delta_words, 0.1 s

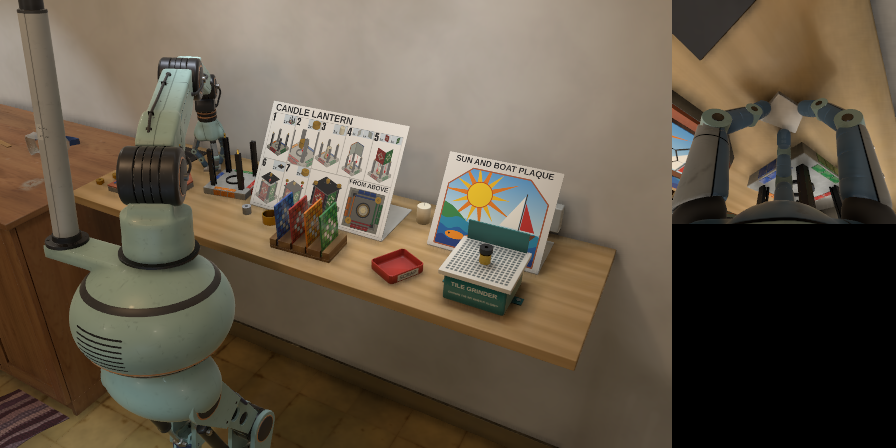R -407 827 1804, 0 100 0, 99 0 -10, 37, tips 0 -26 146, 23 13 146, -23 13 147. Base. Camera 848, -1 51 86, 100 2 0

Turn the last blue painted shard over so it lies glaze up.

R down 1 tipaway 0 close 19t500506500i494496500m507496500
